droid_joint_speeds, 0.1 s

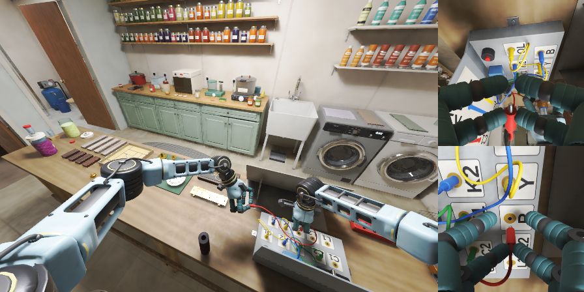R joints 79 29 -107 72 -98 72 -128, 533 -202 98, -2 -14 -99, 100 -9 -1, 27, tips 19 -22 131, 19 22 131, -19 9 128, -19 -9 127. L joints 74 31 -93 78 -66 58 21, 495 18 173, -15 -59 -80, 97 -24 -1, 4, tips 19 11 109, 19 -10 109, -19 -11 109, -19 11 110. Torso joints 872. Base. Camera 140 27 729, 77 25 -59, 30 -95 0

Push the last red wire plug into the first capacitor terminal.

[0.00, -0.01, 0.00, -0.01, 0.00, 0.00, -0.01, 0.76, 0.000, 0.000, 0.000, 0.000, 0.000, 0.000, 0.000, 0.000, 0.000, 0.000, 0.000, 0.000, 0.00, 0.00, 0.00, -0.01, 0.00, 0.01, -0.01, 0.95, 0.000, 0.000, 0.000, 0.000, 0.000, 0.000, 0.000, 0.000, 0.000, 0.000, 0.000, 0.000, 0.000, 0.000, 0.000, 0.00]
